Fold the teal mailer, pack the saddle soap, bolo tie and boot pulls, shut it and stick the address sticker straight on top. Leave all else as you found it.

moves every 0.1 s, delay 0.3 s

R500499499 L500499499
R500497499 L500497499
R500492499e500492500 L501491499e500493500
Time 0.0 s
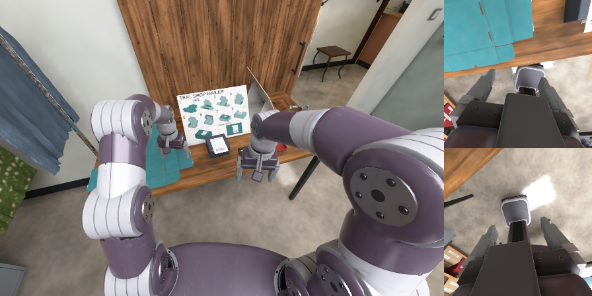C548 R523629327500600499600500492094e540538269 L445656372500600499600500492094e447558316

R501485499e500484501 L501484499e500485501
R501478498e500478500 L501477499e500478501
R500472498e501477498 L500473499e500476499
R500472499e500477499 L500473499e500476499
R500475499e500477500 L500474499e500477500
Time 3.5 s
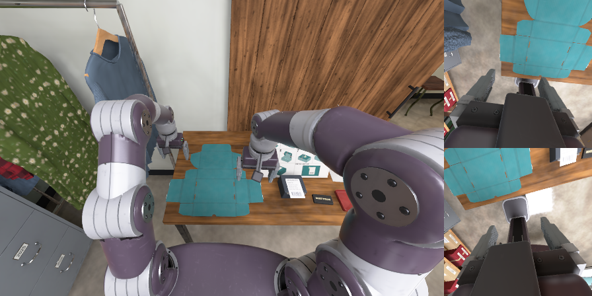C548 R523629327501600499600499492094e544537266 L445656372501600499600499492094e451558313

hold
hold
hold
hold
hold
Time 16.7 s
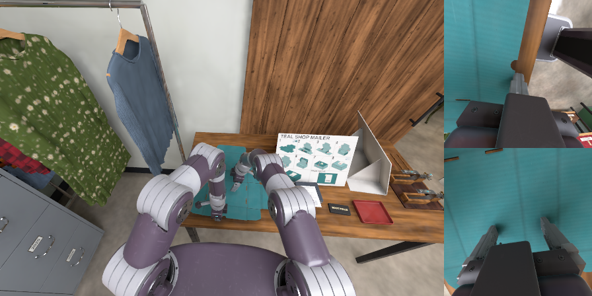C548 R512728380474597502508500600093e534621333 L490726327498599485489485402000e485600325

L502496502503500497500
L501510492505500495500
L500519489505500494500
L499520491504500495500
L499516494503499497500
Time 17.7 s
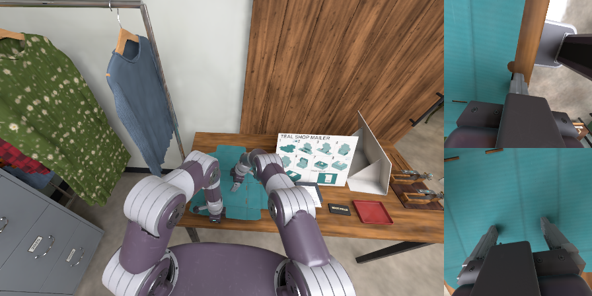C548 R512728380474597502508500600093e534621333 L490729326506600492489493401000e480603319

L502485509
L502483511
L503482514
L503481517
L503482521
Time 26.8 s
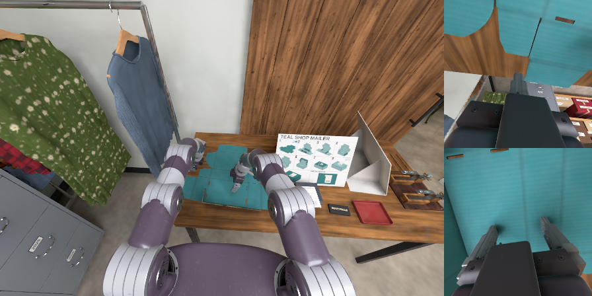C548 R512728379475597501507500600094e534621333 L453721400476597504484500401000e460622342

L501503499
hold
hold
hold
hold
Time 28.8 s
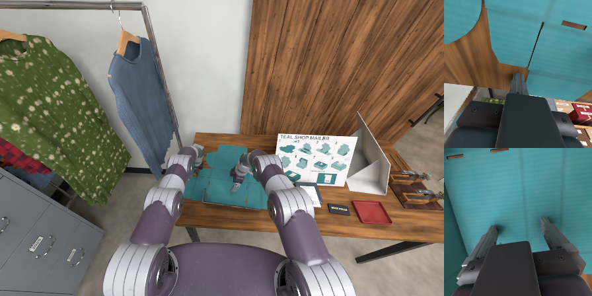C547 R512729381475597501507501600094e534622334 L453730399480598504484501401000e459631343

L505500500
L504498500
L504495500
L505492500
L506490500
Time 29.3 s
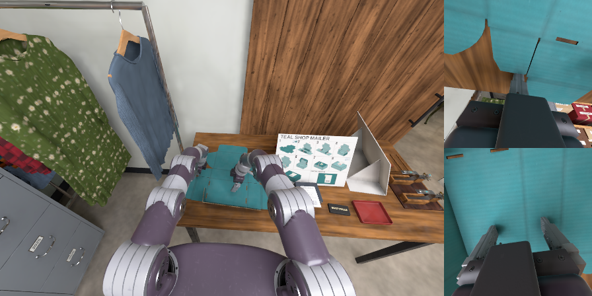C547 R513729381475597501507501600094e534622334 L458730399479598505484501401000e462631342

L508487500
L510485499
L512484499
L512487499500500497500
L503499501499500493500
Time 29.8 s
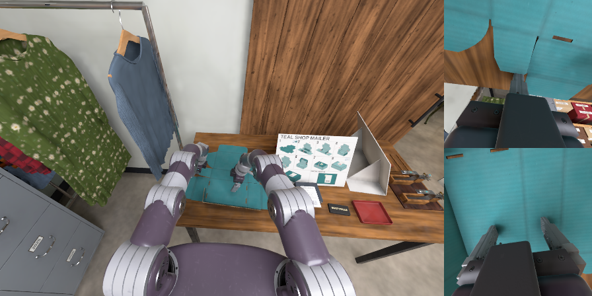C548 R513729381475597501507501600094e535622334 L459725398479598505484501401000e463626343

L492514502498500488500
L488524503497500485500
L489525503498500486500
L495518502499500491500
L500510501
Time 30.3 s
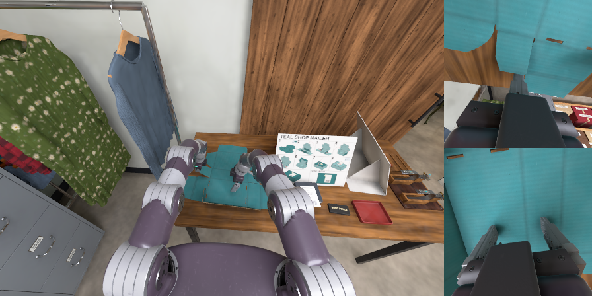C547 R512729381475597501507501600094e534622334 L459722398487599504485502401000e460622344

L507502500
L510498500
L509494500
L508490499
L509487499
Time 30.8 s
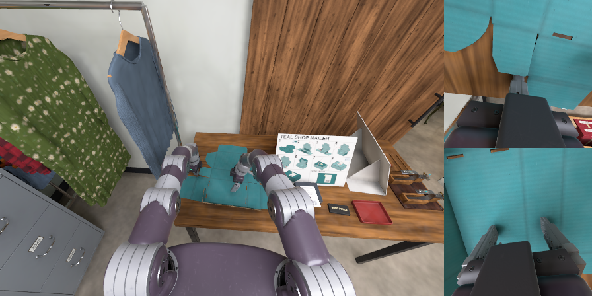C547 R513729381475597501507501600094e534622334 L457730399501600501485501401000e454632343

L511486499
L514484498
L517484498
L520485498
L523486497
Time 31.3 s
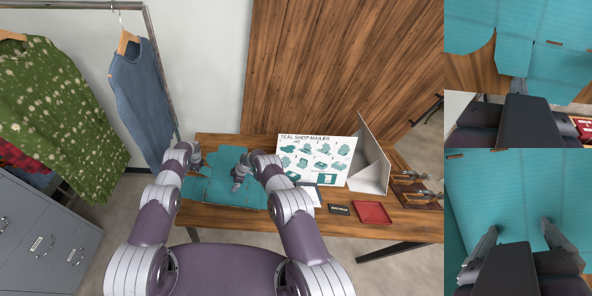C547 R513729381475597501507501600094e534622334 L460725398500600502485502401000e457624344

L527488497
L528492497
L525498497
L521502498
L519506498
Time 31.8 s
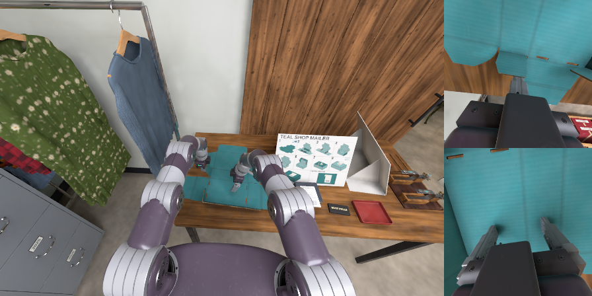C547 R512729381475597501507501600094e534622334 L471716397500600502485502401000e462615343

L519508498
L517511498
L516513499
L513516499
L511518499
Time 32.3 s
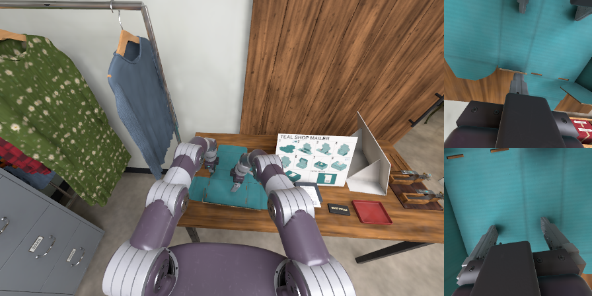C548 R512729381475597501507501600094e534622334 L481717395500600501485501401000e469617342

L508519499
L506519500
L503513500
L501502501
L501485501
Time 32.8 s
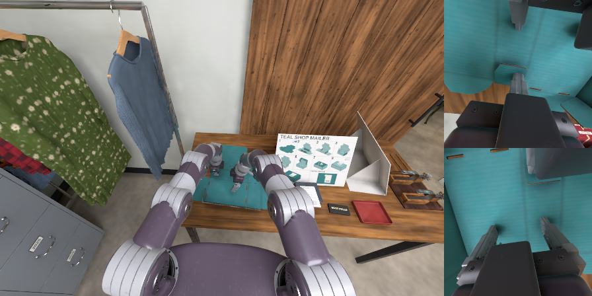C548 R512729381475597501507501600094e534622334 L488724394500600501485501401000e472627340

R498513498501500500495 L500465501
R499509498502500497500 L500450501
R499504498503501493500 L501451499500500499540
R500500499504501491500 L506473494498500494540
R501494500505501490495 L513498489497501488540
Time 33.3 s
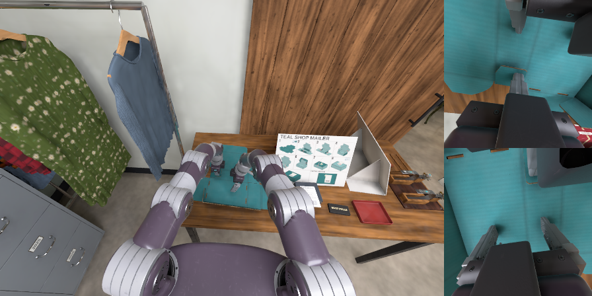C548 R512729381475597501507501600094e534622334 L489721394501600502485502401000e473621340

R501487499504501490500 L518518483496501486540
R501480498504500490500 L519527482497500486540
R502478496503500490500 L515530486498500488520
R504477494503501490494 L508529492499500491500
R509472485503501488500 L503525496
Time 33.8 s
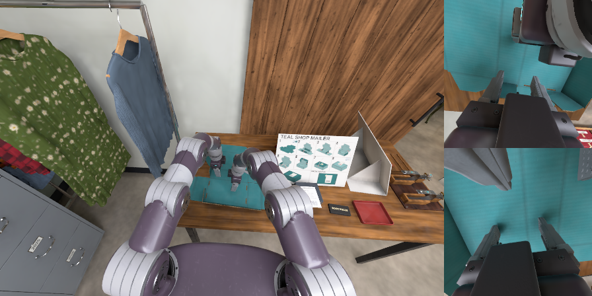C548 R513727379489599505508496600084e528615331 L493711390512599499484501401059e472609339

R514466474504501486495 L501520498
R519468464504502485500 L500515499
R521473459504502485495 L500512498
R522479456504501486500 L500508499
R523484455504501487495
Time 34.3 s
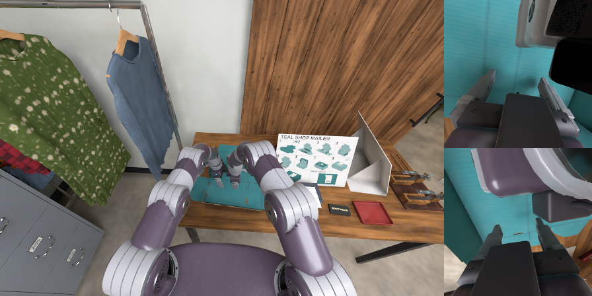C548 R516713373510599511508488599073e522599327 L498727385526596496484500401094e470622339

R523490454503502488500
R523495453503502489495
R522501452503502490500
R522506452503502491496
R521511453502501494500
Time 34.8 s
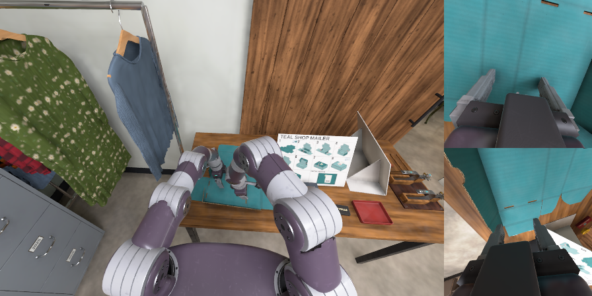C548 R527703352533593518506478597063e519586316 L498729386526596495484499401094e470626340

R520516454501501496500
R518525461499501500500
R517533470497500503500
R514538484496500506500
R510537497497500507500
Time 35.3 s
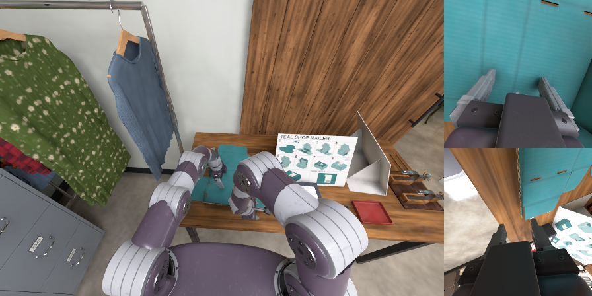C548 R538707327544587522505473596054e517588304 L498729387526596495484499401094e470626340

R507532504497500507500
R504525505498500507500
R502514504499500505500
hold
hold
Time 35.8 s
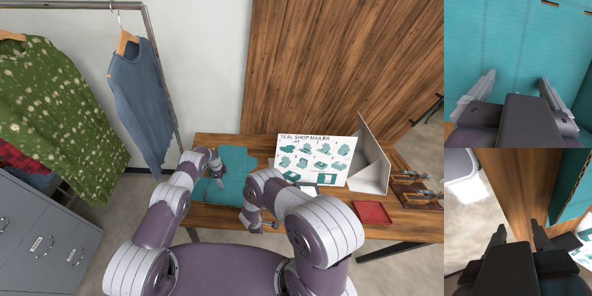C548 R544725320537591517508478597054e525603305 L498729386526597496484500401094e470625340

R499499500
hold
hold
R500500501
hold
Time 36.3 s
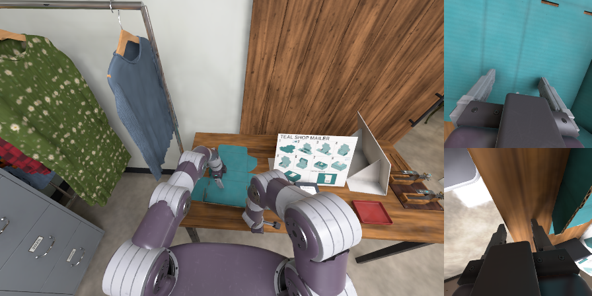C548 R545729321533593516509480597054e528606306 L498729386526597495484500401094e470626340

R500500501
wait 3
R503495514
R506491528500500501500
R505491539502499503500
R501500501500500500500 L501500501500500500500
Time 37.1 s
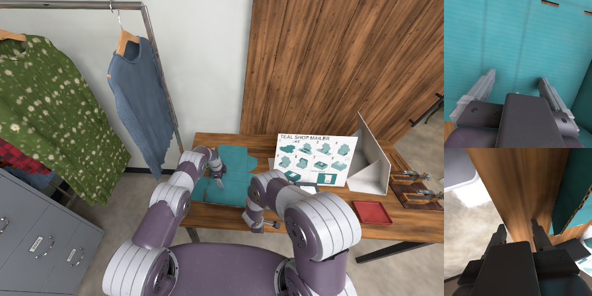C548 R545729321533593516509480597054e528606306 L498729386526597495484500401094e470626340

R501500498501500498492
hold
hold
R500500502
hold
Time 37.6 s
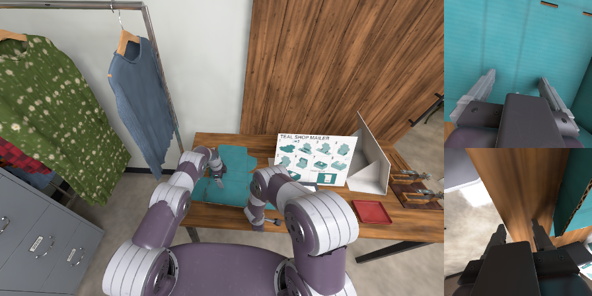C548 R545729323530595512510485598062e529605309 L498728387526596495485499401094e470626340

hold
hold
hold
hold
R500492499504500499491 L500505499
R500484497506499498500 L500508499
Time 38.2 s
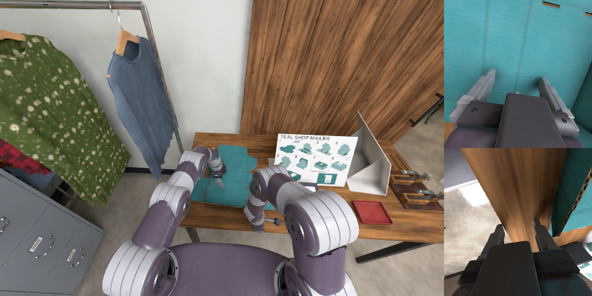C548 R545729322531594511510485598063e529605309 L498729386526596495485500401094e470626340

R500486499505499498500 L500509499
R500496501
R502504515
R504507528500500501500
R503505532501500503500
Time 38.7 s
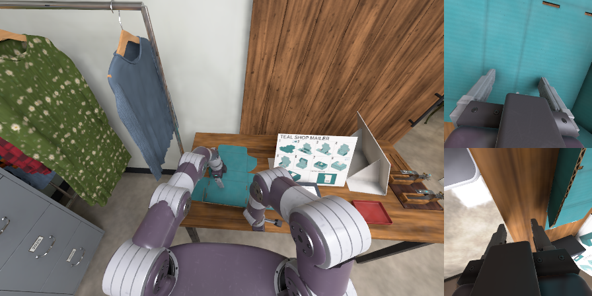C547 R545725322532593517508479597054e529602306 L498729388526596495485499401094e470627341

R499501531501500505500
R493499529501500506500
R487499527501500506500
R482498523501500505500
R477498519501500504500
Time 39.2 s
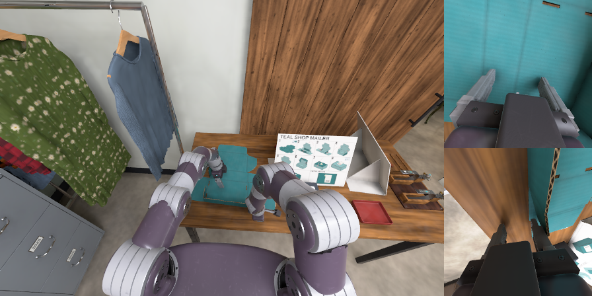C548 R546727335528594518509479597054e532604312 L498729387526597495485499401094e470627341

R472499514
R468500510
R466500505
R466499502
R468499501
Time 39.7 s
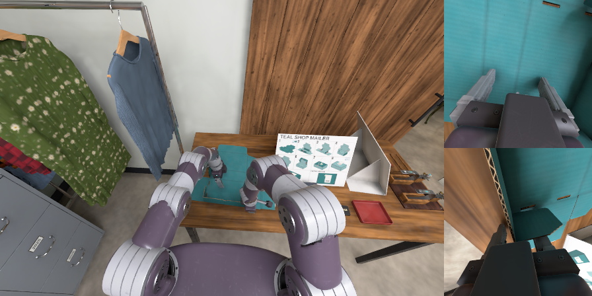C548 R536726345522596519511478597054e528604317 L498729387526597495485499401094e470627341

R472500501500499500460
R480500501500500500460
R489500500500500500462
R494500500
R496499499
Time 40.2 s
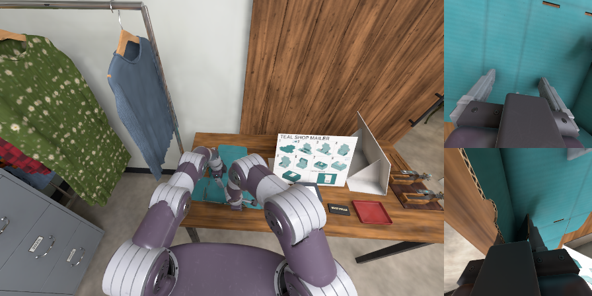C548 R519726346522596519511478597022e515604318 L498729387526596495485499401094e470627341

hold
hold
R498499500499498499500
R498499500499498499538
hold
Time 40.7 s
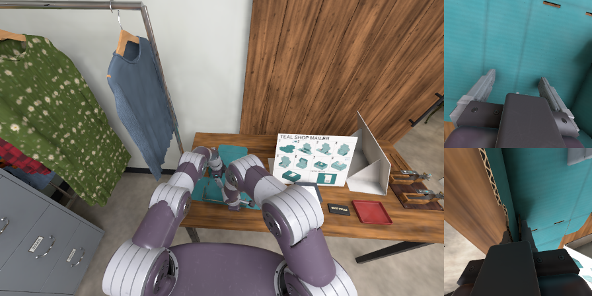C548 R517727346522596519512478597016e513605318 L498729387525597495483499401094e470627340

hold
hold
hold
hold
R501499500
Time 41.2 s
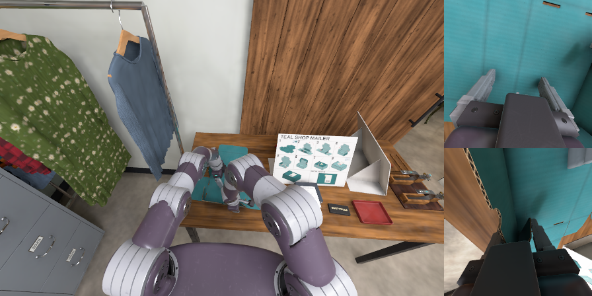C548 R517726346523596519511478597054e513604318 L498729387526597495483499401094e470627340

R499491498
R496481496
R493470494
R494462494
R501456496499500500500
R511455500497501500500
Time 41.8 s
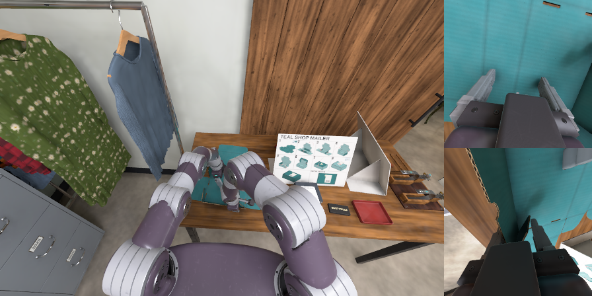C548 R516721345523596519510478597054e512601317 L498729387525597495483499401094e470627340

R526465509496501500500
R540478517496501500493
R547491524496501500500
R547499527496501500488
R544506531496501500500
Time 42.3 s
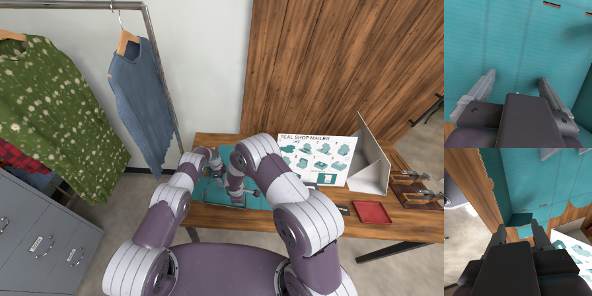C548 R521701345522596516511481598053e517581314 L498729387526597495483499401094e470627341

R541512534496501500487
R537517536497501500500
R533520537497501500488
R531523538497501499500
R528525538497501499491
